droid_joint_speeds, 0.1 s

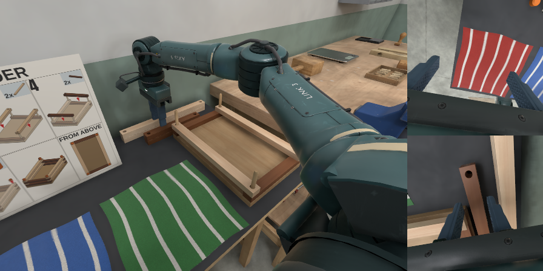R joints 97 32 -100 55 -81 88 -68, 606 -281 73, 0 0 -100, 100 1 0, 38. L joints 114 71 -92 84 96 -111 14, 437 465 211, 0 0 -100, 0 -100 0, 110. Torso joints 285. Base. Head -39 38. Camera 97 -54 425, 61 -50 -61, -63 -78 0

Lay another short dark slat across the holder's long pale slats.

[-0.03, -0.01, -0.01, -0.01, -0.01, -0.03, 0.00, 0.65, 0.00, 0.00, 0.00, 0.00, 0.00, 0.00, 0.00, 0.00, 0.000, 0.000, 0.000, 0.00, 0.00, 0.00]
